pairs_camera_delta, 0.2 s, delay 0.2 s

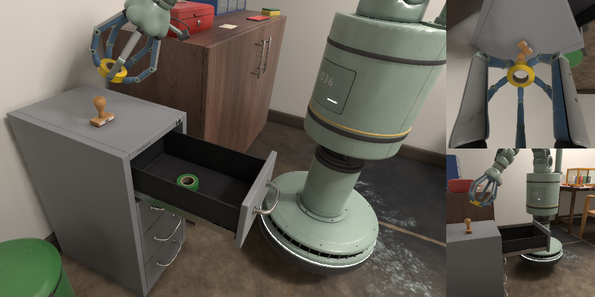R -258 -188 633, -66 56 50, -40 29 -87, 56, tips 0 -33 191, 32 -10 190, 20 28 191, -20 28 191, -33 -11 191. Camera 994, 8 -83 -56

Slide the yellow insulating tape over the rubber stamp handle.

position x=-10 y=-2 z=+2 rotation rx=+0.3 ry=+3.8 rz=-4.0 grip=-15 thumb thumb_x=+0 thumb_y=+16 thumb_z=-4 index index_x=-22 index_y=+7 index_z=-7 middle middle_x=-14 middle_y=-19 middle_z=-7 ring ring_x=+14 ring_y=-18 ring_z=-6 little little_x=+22 little_y=+6 little_z=-6
